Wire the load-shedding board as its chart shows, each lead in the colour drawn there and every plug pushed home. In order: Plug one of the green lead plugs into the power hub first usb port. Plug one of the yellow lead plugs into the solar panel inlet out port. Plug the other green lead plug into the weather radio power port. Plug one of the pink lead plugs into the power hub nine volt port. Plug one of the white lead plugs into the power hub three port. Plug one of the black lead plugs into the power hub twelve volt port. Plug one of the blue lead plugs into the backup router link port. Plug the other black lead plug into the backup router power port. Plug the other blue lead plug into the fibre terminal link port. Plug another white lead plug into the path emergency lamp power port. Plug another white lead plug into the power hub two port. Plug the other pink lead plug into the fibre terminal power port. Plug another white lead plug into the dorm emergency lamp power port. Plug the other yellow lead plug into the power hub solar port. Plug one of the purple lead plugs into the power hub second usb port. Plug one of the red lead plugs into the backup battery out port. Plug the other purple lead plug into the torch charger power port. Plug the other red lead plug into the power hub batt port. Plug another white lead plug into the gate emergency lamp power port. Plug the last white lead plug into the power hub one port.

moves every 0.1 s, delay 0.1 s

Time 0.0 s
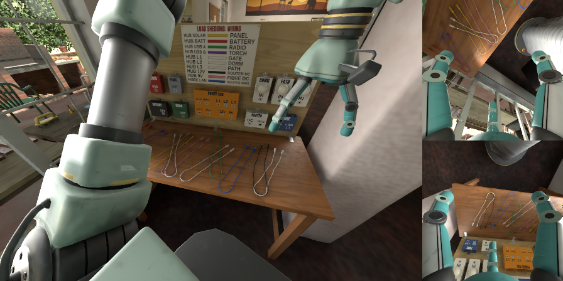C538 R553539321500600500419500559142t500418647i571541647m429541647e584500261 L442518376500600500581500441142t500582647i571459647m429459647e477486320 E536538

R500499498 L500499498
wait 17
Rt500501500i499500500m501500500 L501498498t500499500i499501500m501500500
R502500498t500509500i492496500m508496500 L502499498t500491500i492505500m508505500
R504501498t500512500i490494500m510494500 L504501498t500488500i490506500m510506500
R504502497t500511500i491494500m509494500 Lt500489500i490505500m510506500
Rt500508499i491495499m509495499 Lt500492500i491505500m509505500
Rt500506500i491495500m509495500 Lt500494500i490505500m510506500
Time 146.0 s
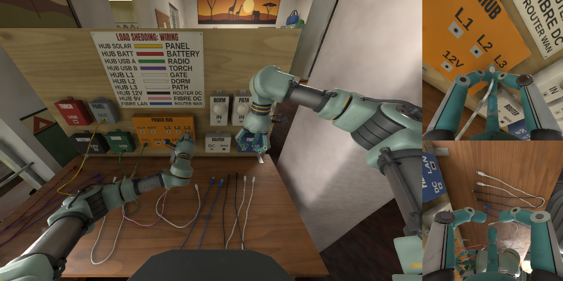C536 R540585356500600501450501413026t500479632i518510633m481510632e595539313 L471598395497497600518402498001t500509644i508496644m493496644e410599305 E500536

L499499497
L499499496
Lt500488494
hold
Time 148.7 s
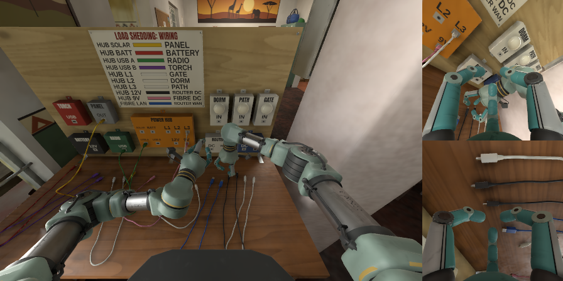C536 R522640374501600500431500428030t500477632i520511633m480511633e567574320 L493587359526500596517402495032t500524647i521488646m479488647e409602301 E500536

hold
hold
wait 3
R502498498
hold
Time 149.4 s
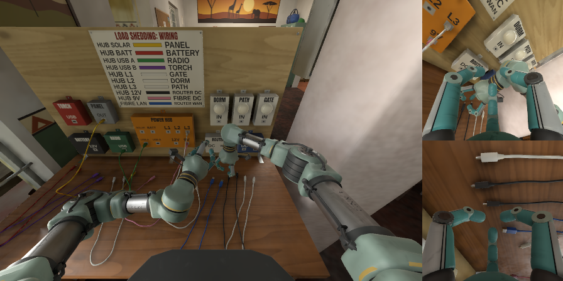C536 R522640374501600500431500428030t500477632i520511633m480511633e567574320 L495587357530500595516401495032t500524647i521488646m479488647e410602301 E500536

hold
hold
R504505499
R508512499500499501500
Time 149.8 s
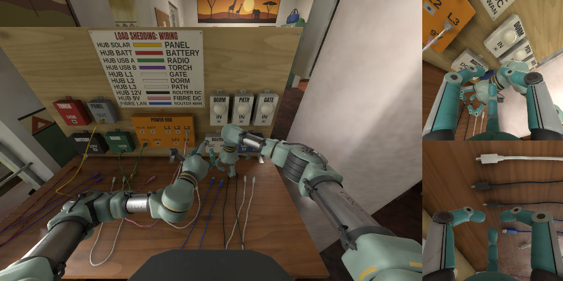C536 R522640374501600500431500428030t500477632i520511633m480511633e567574320 L495587357530500595516401495032t500524647i521488646m479488647e410602301 E500536

R512520498
R512524498500498501500
R509522498
R505519498
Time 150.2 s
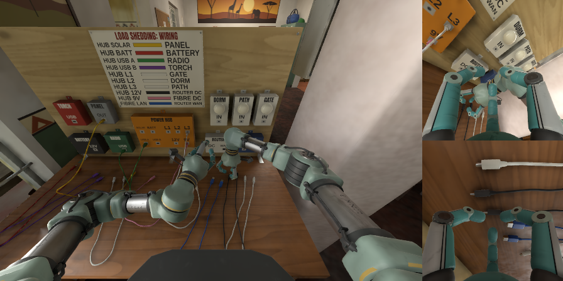C536 R525647374500600500432500427030t500477632i520511633m480511633e569579319 L495587357530500595516401495032t500524647i521488646m479488647e410602301 E500536

R502514498
R500511498
R500506499
hold
